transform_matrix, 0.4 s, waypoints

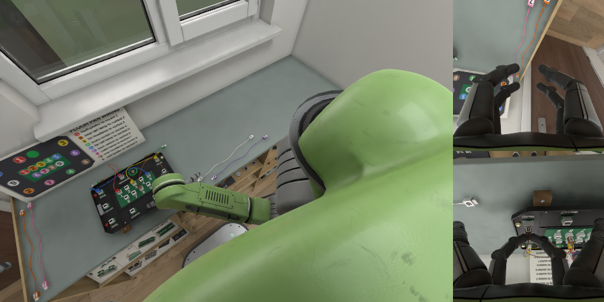R 391 -9 55, 45 0 -89, 2 100 0, 126, tips 18 -103 128, 18 103 128, -18 8 145, -18 -8 145. L 425 495 147, 48 13 -87, -27 96 0, 30, tips 18 23 147, 18 -23 146, -18 -23 147, -18 23 147. Base. Camera 83 -39 730, 39 -29 -87, -60 -80 0
right matrix: -0.891 0.017 0.455 0.391 0.017 1.000 -0.003 -0.009 -0.455 0.005 -0.891 0.055; gripper: 0.126; thumb: 0.018 -0.103 0.128; index: 0.018 0.103 0.128; middle: -0.018 0.008 0.145; ring: -0.018 -0.008 0.145
left matrix: -0.834 -0.270 0.482 0.425 -0.237 0.963 0.131 0.495 -0.499 -0.005 -0.867 0.147; gripper: 0.030; thumb: 0.018 0.023 0.147; index: 0.018 -0.023 0.146; middle: -0.018 -0.023 0.147; ring: -0.018 0.023 0.147
base: 0.000 0.000 0.000

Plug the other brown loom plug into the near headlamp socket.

right matrix: -0.898 0.015 0.439 0.391 0.013 1.000 -0.006 -0.010 -0.439 0.001 -0.898 0.055; thumb: 0.018 -0.104 0.128; middle: -0.018 0.000 0.143; ring: -0.018 0.002 0.142
left matrix: -0.834 -0.271 0.481 0.426 -0.237 0.963 0.130 0.495 -0.498 -0.005 -0.867 0.147; index: 0.018 -0.023 0.147
